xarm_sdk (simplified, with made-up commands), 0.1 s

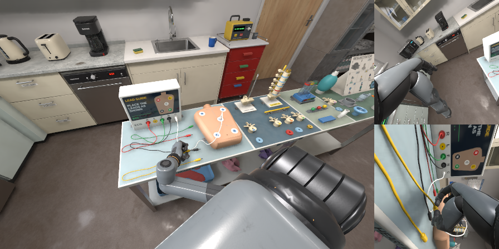R 419 -266 38, -10 -73 -68, 94 -29 17, 0, tips 17 34 108, 25 57 109, 6 44 63, -13 42 56. L 521 294 598, 0 0 -100, -100 0 0, 96, tips 17 13 122, 29 -106 123, 6 -107 125, -18 -107 121. Base. Head -36 47. Camera 114 -46 661, 55 -40 -74, -59 -81 0
right.set_servo_cartesian([419.0, -266.0, 38.0, 165.6, 45.7, 62.3])
right.set_gripper_position(0)
right.move_thumb(16.8, 34.2, 107.6)
right.move_index(24.8, 57.0, 109.3)
right.move_middle(5.6, 44.4, 63.2)
right.move_ring(-13.5, 42.0, 56.3)
left.set_servo_cartesian([520.7, 294.4, 597.9, 180.0, 0.0, -90.0])
left.set_gripper_position(850)
left.move_thumb(16.9, 12.7, 121.9)
left.move_index(29.1, -106.0, 123.5)
left.move_middle(5.6, -106.9, 124.6)
left.move_ring(-18.0, -107.0, 121.0)
base.move(0.0, 0.0, 0.0)
head.move(-35.8, 47.4)

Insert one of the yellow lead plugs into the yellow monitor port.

right.set_servo_cartesian([438.6, -265.5, 52.7, 161.5, 46.3, 68.0])
right.move_thumb(19.3, 45.2, 103.1)
right.move_index(23.8, 46.5, 102.8)
right.move_middle(5.6, 44.6, 63.3)
right.move_ring(-13.4, 42.0, 56.1)
left.set_servo_cartesian([521.3, 294.2, 597.6, 180.0, 0.0, -90.0])
